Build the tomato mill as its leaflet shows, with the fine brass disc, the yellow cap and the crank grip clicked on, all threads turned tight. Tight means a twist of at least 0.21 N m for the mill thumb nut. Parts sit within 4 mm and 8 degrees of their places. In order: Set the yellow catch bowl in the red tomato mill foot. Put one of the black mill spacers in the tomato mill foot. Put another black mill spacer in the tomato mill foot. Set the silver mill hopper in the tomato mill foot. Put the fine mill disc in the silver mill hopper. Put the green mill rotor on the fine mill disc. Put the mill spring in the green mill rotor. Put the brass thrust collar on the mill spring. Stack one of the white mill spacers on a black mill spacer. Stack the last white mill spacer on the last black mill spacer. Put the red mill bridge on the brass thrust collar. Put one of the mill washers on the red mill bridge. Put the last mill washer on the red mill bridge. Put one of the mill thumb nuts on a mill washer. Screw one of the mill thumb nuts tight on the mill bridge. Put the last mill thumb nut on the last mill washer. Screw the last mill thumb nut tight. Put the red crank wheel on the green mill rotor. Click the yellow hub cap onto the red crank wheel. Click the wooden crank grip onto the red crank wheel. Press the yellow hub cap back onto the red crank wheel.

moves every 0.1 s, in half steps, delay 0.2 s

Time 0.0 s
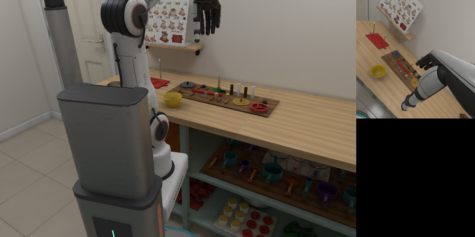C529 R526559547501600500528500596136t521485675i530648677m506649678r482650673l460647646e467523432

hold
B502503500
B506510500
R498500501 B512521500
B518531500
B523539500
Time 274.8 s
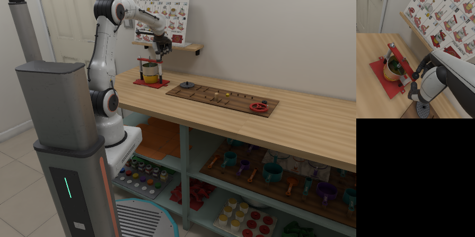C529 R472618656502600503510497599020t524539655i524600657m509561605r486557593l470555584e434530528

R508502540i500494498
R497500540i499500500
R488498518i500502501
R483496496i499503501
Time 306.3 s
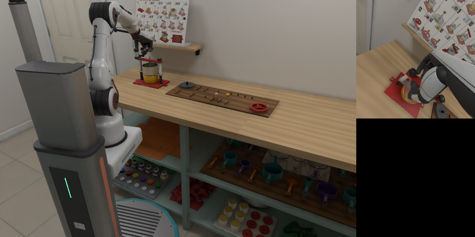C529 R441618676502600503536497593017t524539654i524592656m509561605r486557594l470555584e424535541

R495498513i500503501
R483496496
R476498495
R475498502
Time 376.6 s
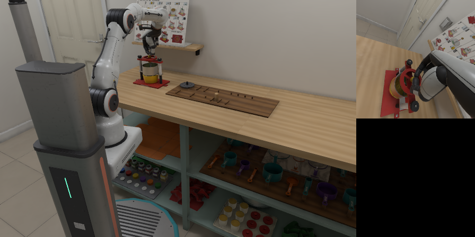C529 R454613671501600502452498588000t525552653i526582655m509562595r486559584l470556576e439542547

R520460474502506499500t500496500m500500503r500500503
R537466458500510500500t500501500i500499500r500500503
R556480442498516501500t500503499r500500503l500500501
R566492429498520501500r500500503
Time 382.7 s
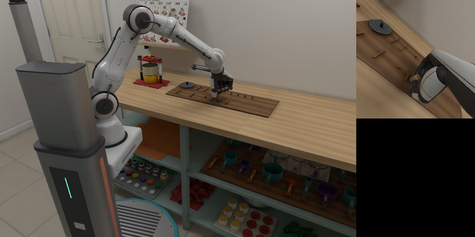C529 R552653586501600499543501590007t524545654i525585656m509562604r486557593l470556584e462536516

Rm500500496r500500496l501501496
Rm500500496r500501496
Ri501492497m500500496r500501496l500501497
Rm500500496r500501496l500501497
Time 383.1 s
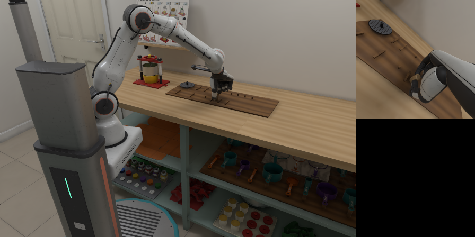C529 R552653586501600499543501590005t524546654i525584656m509562598r486557587l470557578e462536516

R496488502m500500496r500501496l500501497
R493472503m500500496r500501496l500501497
R481454512
R462442527m500502498r499502498l500501498
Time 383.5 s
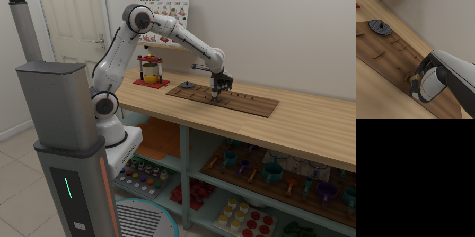C529 R551652587501600499543500590005t524546654i525584657m509562593r486558582l469558575e462536516

R442442544500502500500
R433444552
R428448556500502500500
R427450559
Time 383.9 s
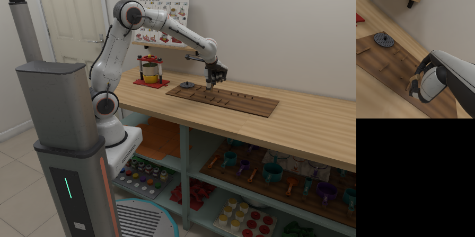C529 R543640594501600500544500590006t524546654i525584657m509563590r486560580l469560573e454532515

R423454560501502502500
R425456560501502502500
R425458560
R426458562500502500500
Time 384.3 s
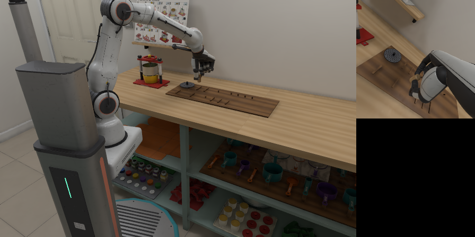C529 R527630607501600500546500589006t524546654i525584657m509564590r486560580l469560572e444528514

R424458562
R424462562501502502500
R425462564501502502500
R427464563501502502500
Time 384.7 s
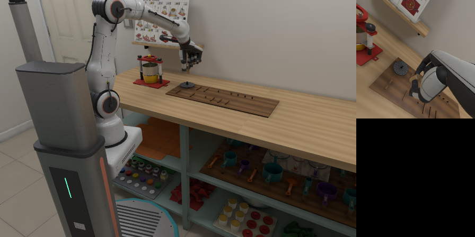C529 R511622620502600500547500588006t524546654i525584657m509564590r486560580l469560572e437526514

R425464564501502502500
R422468563501502502500
R423468565
R425468564502502499500
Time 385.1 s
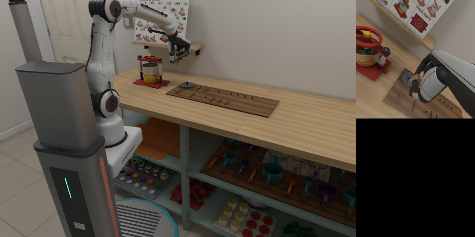C529 R495614634501600499549500587006t524546654i525584657m509564590r486560580l469560572e433526517

R427468563
R424470567503502501500
R426472566501502502500
R428478561501502502500
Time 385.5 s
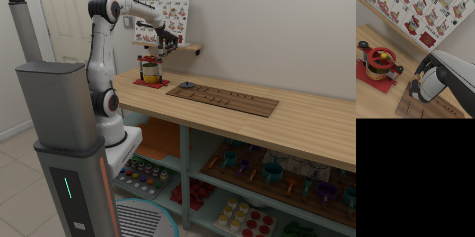C529 R479607649501600500550499587006t524546654i525584657m509564590r486560580l469560572e430527522

R437484552
R454494539502502499500
R475500523
R490500508
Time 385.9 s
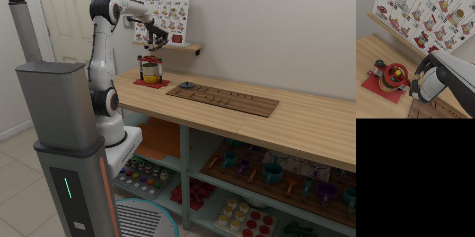C529 R465604662501600500552499586006t524546654i525584657m509564590r486560580l469560572e428530530

hold
hold
hold
hold
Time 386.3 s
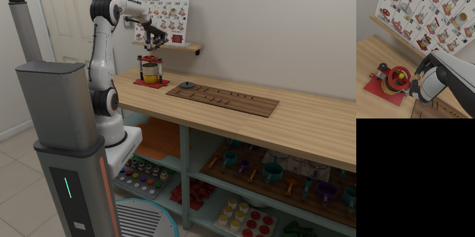C529 R463604664502600500552499585006t524546654i525584657m509564590r486560580l469560572e428531533

Rt502508498i502491496m500501499r500501499
hold
hold
hold
hold
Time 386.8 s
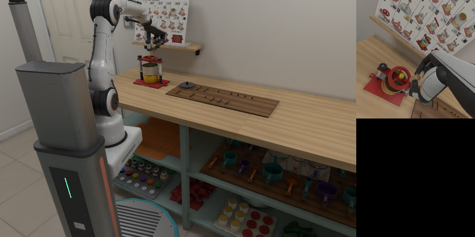C529 R463604664501600501552499585007t524546654i526584657m509564589r486561579l469560572e428531533

R503498497
hold
hold
R500498496
hold
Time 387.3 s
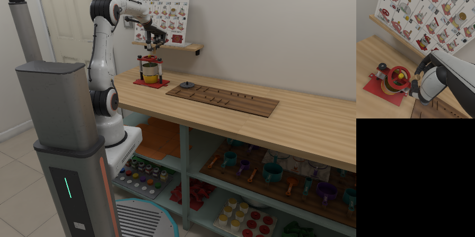C529 R463604664501600501552499585007t525546654i526584657m509565589r486561579l469560572e428531533

hold
R499502498
R500504500499500498500
R502504499498500496500
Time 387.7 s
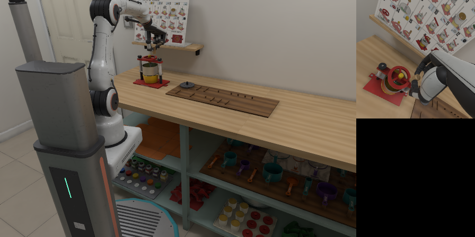C529 R463604664501600501552499585007t525546654i526584657m509565589r486561579l469560572e428531532

R501502497500500496500
R501502497500500496500
R499502498
R500504500499500498500
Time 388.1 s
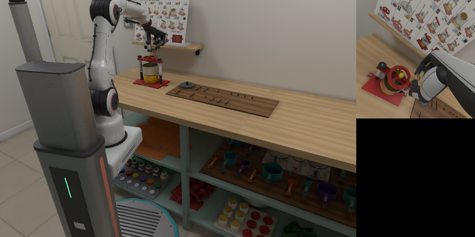C529 R463605664504600500552498585007t525546654i526584657m509565589r486561579l469560572e427531533

R501506497
R501508497
R501508497
R501508497
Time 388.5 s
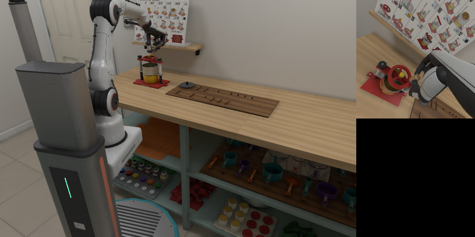C529 R463607664505600500552498585007t525546654i526584657m509565589r486561579l469560572e427531533

R499510498
R499510498
R501510497
R501508497
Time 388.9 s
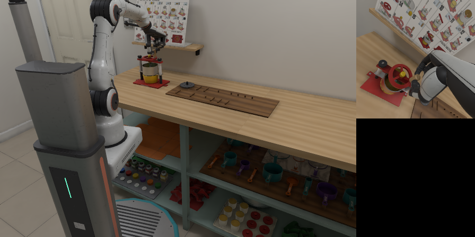C529 R463609664505600500552498586007t525546654i526584657m509565589r486561579l469560572e427532534

R501508497
hold
hold
hold
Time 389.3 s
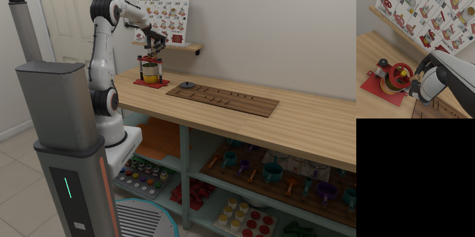C529 R463611664505600500552498585007t525546654i526584657m509565589r486561579l469560572e427532534

Rt503513495i502487493m500499501r500500501
Rt503516493i502484491
R499502498t503517493i503484491r500501500
R497504499t503518493i503483491m500500499
R497506497
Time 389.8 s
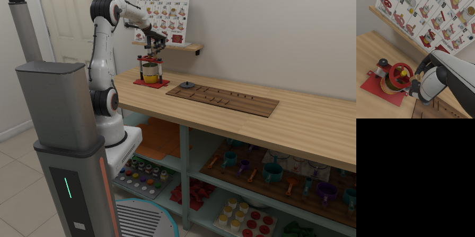C529 R463611664505600500552498585005t525547654i525583656m509564590r486561580l469560572e427532534

R497508497
R495510498
R494512500
R494514500
R493518499
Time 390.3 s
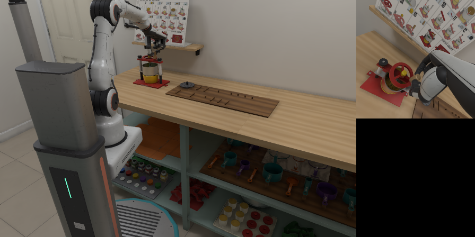C529 R463611664505600500552497585005t524547654i525583656m509564589r486561580l469560572e427532534

R491520499
R491520499
R489522500t502517493
R489526500497500499500
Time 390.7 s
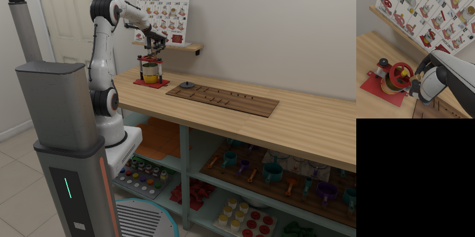C529 R463612664505600501552497585005t524547653i525584656m509564589r486561580l469560572e427532534

R487528501
R487530501
R487530501
R487532501
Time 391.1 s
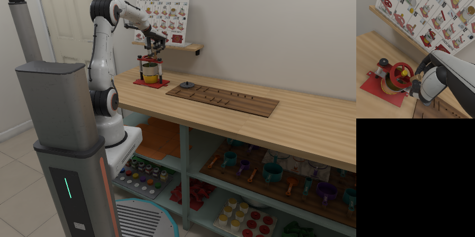C529 R463612664505600501552496585005t522547653i525584656m509564589r486561580l469560572e427532534

R487534501
R486534502
R498498501500500500500
R498498501498500501500
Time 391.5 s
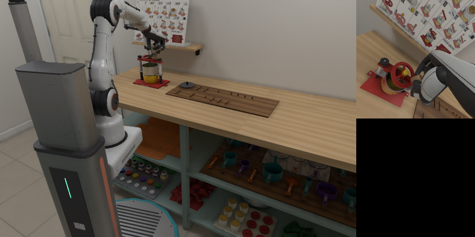C529 R463613664506600501552496585005t520548652i525584656m509564589r486561580l469560572e427532534

hold
hold
hold
hold
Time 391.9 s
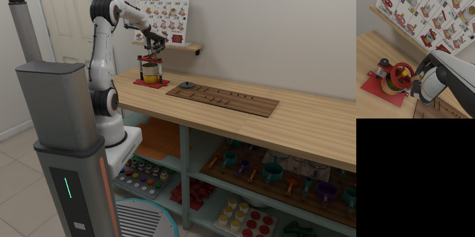C529 R463612665505600500552497585005t520548652i525584657m509564589r486561580l469560572e427532534

R498500496
R500498496
R502494495
R504492494
R504492494500500500500
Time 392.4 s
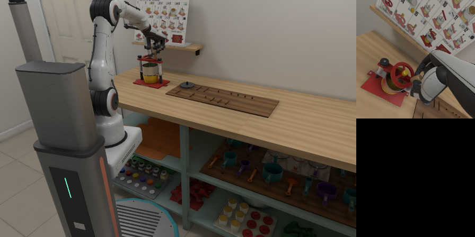C529 R463612664505600500552497585005t521548653i525584657m509564589r486561580l469560572e427532534

R503494497
hold
hold
Rt503513495i503486493
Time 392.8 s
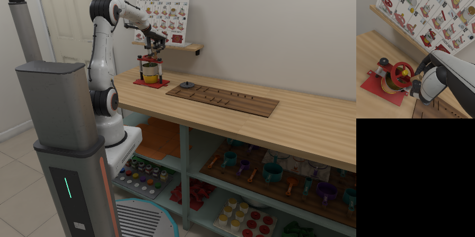C529 R463612664506600500552497585005t522547653i525584657m509564589r486561580l469560572e427532533

Rt501504499i501495498
Rt500499500i500501500
R501496497t500498500
Rt500498500i500502500
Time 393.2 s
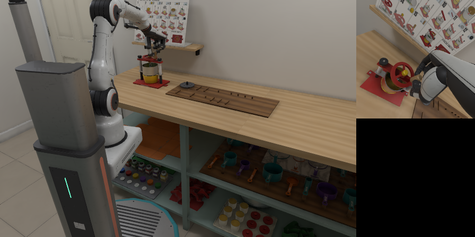C529 R463612664506600500552497585005t522547653i526584657m509564589r486561580l469560572e427532533

Rt500498499i500502499
Rt500494501i499507499m500499503r500499502l500499502
Rt501494502i499508499m500499508r500500505l500500504
Rt502496501i499505500m500497510r500497508l500498505
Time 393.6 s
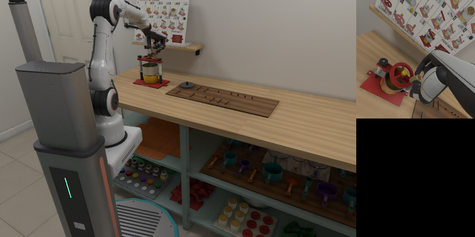C529 R463611664505600500552497585010t522544653i525587657m509564589r486561580l469560572e427532533

Rt502500500m500498510r500499504l501497508
Rm500500508r500496506
Rm500501506r500497505l500500504
Rl501500502
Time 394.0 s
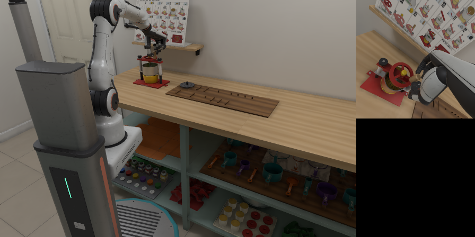C529 R463611664505600500552497585016t524540654i524593657m509561601r486559587l469556580e427532533

Rr500500503l501500502
R501496497r500501502
R501482497r500501502l500499502
R498468496l500499501
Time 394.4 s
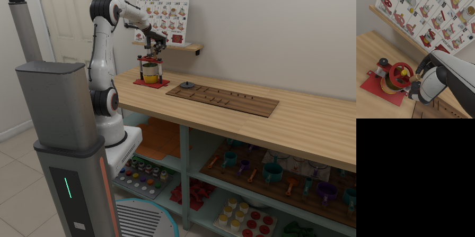C529 R463611664505600500552497585016t524540654i524593657m509562605r486556592l470556583e427532533

R498458496
R499456498
R499472498
hold
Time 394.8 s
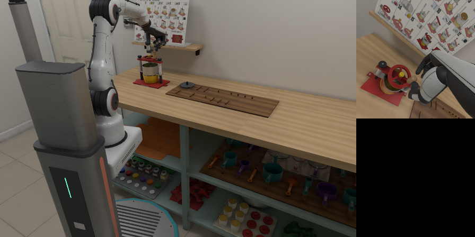C529 R463605664505600500552497585016t524540654i524593657m509562605r486557594l469555585e427531532

hold
hold
R494496502t500502501i500497500
R485496511501500502500t501504501i501495500
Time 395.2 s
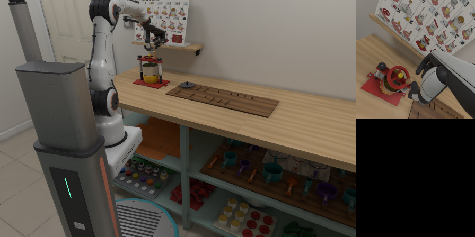C529 R463603664505600500552497585016t524540654i524593657m509562605r486557594l469555585e427531532

R473510522503500503500t501504500i501495500
R466528527503500503500t500504500i500495500
R474536520503500503500i500496500
R484534509t500502500
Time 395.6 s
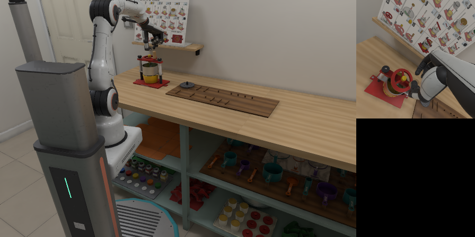C529 R459604668504600501552497585010t525544655i525589657m509562605r486557594l469555585e426532534

R494518500t500503500
Rt500500499i500498499
Rt500502498i501495498m500500498r500500498l501501498
Rt500499500i500499500m500500501r499500500l501500500
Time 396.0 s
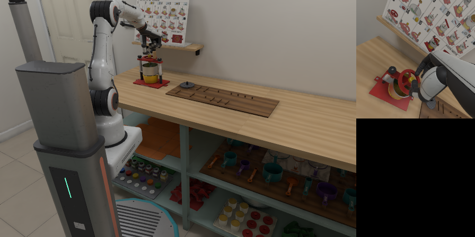C529 R455610670503600502552497585005t524547655i525586657m509562605r486557594l469555585e426533537

Rt500502499i500498499m500500499r500500499l501500499
Rt500504501i500497501m500500502r500500501l500500501
hold
Rt500504501i501496501l500500501
Rt500504500i501495500
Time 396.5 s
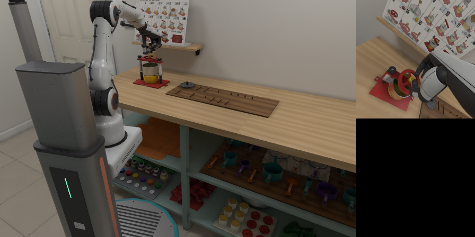C529 R455610670503600502552496585002t524549654i526583656m509561604r486557593l470555584e426533537

Rt500504500i501495500
Rt500504500i500495500
Rt500504500
Rt500504500
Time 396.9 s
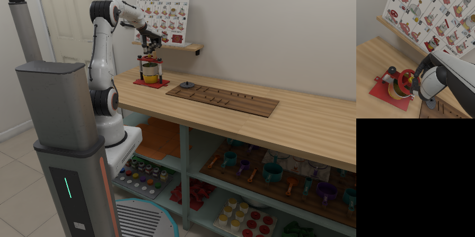C529 R455610670503600502552496585000t525554655i527577657m509561606r486557594l470555585e426533537

R501500497t500500499
R501504497t500502498i501496497m499501499r500500499l500500499
R501506497i501496498m500500496r500501496l501501497
R501506497t501503499i501496498m500500495r500500496l501500496
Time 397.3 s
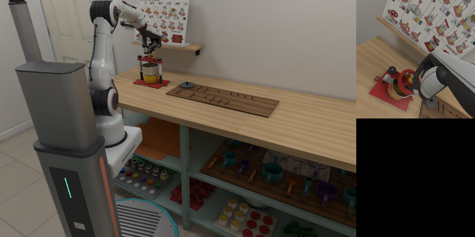C529 R455610670503600502552496585000t524557655i526575658m509561606r486557594l470555585e426533537

R501504497t500502500i500497499m500500495r500500496l501501496
R501504497m500500496r500501496l500501497
R501506497i500498499m500501497l500501497
R501508497t500502499i500499499m500500498
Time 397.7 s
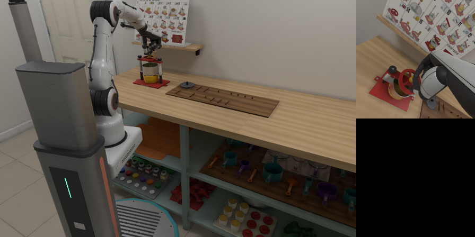C529 R455611670503600502552496585000t525556654i527573656m509562601r486557590l470556581e426533537

R501510497
R500512496t501504498i501497499m500500499
R500514496t501507497i501493497m500501497r499501497l500501498
R500516496m500500496r499501496l500501497
